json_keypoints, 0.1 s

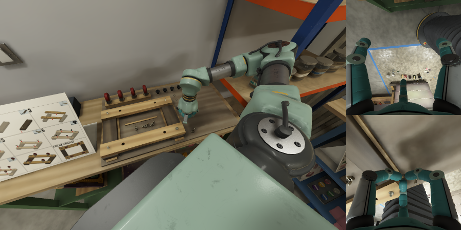R 324 -372 66, 0 0 -100, -99 -10 0, 10, tips 0 -13 132, 12 6 133, -11 6 133. L 347 394 282, 0 0 -100, 0 -100 0, 142, tips 0 82 147, 71 -41 147, -71 -41 147. Base. Head -42 52. Camera 79 -52 603, 45 -41 -79, -68 -74 0
{"right": {"points": [323.8, -371.5, 186.2, 338.9, -370.0, 66.3, 309.3, -373.1, 66.2], "thumb": [0.0, -12.6, 132.2], "index": [11.6, 6.2, 132.8], "middle": [-11.4, 6.1, 132.8]}, "left": {"points": [346.7, 394.4, 402.4, 346.5, 313.4, 282.4, 346.5, 475.5, 282.4], "thumb": [0.0, 82.0, 146.6], "index": [71.1, -41.1, 146.5], "middle": [-71.1, -41.0, 146.5]}, "base": [0.0, 0.0, 0.000], "head": [-0.741, 0.908]}

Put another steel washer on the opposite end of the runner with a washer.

{"right": {"points": [344.2, -309.3, 217.4, 353.9, -308.5, 97.4, 334.0, -310.5, 97.5], "thumb": [0.0, -10.0, 130.8], "index": [6.7, 3.7, 129.9], "middle": [-6.5, 3.6, 129.8]}, "left": {"points": [346.7, 395.0, 402.1, 346.4, 313.8, 282.2, 346.4, 475.9, 282.0]}, "base": [0.0, 0.2, 0.000]}
